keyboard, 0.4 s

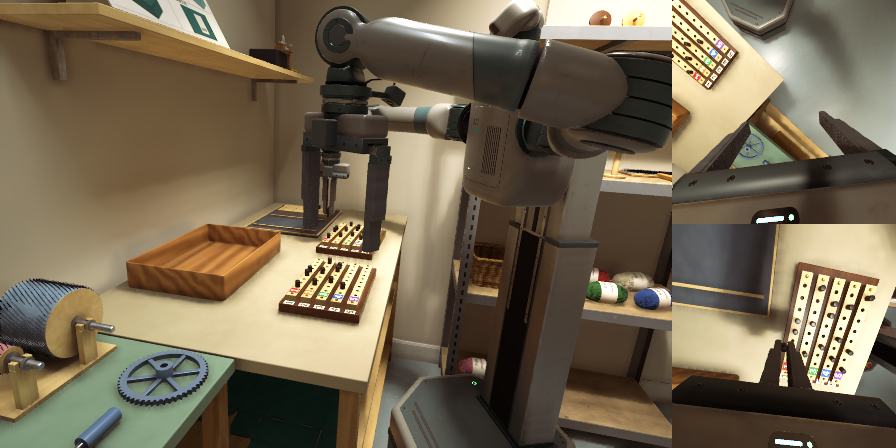R -11 325 1399, 0 100 1, 97 1 -23, 11. L 12 163 573, 0 100 0, 64 0 -77, 128. Base. Camera 1229, 1 26 97, 100 -5 0

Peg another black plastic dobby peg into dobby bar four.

R> d13 s94 x4
